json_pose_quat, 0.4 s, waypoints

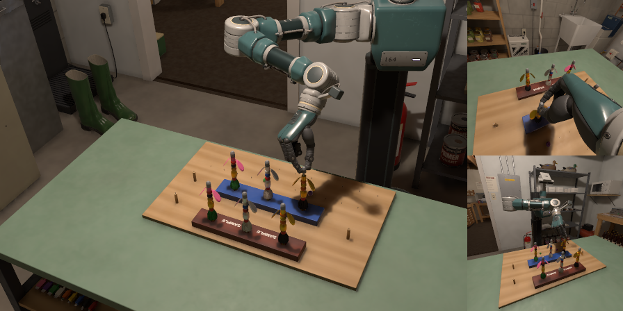R 599 -273 175, 39 23 -89, 50 -87 0, 1, tips 15 34 124, 16 56 126, 6 44 66, -10 42 58, -21 41 52. Base. Camera 1659 -247 1054, -77 -14 -62, -13 99 -6
{"arm": {"position": [0.599, -0.273, 0.175], "rotation": [0.060, -0.939, -0.252, -0.226], "gripper": 0.001, "thumb": [0.015, 0.034, 0.124], "index": [0.016, 0.056, 0.126], "middle": [0.006, 0.044, 0.066], "ring": [-0.010, 0.042, 0.058], "little": [-0.021, 0.041, 0.052]}, "base": [0.000, 0.000, 0.000]}

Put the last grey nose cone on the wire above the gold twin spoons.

{"arm": {"position": [0.599, -0.274, 0.166], "gripper": 0.000, "thumb": [0.016, 0.041, 0.122], "index": [0.017, 0.048, 0.124]}}
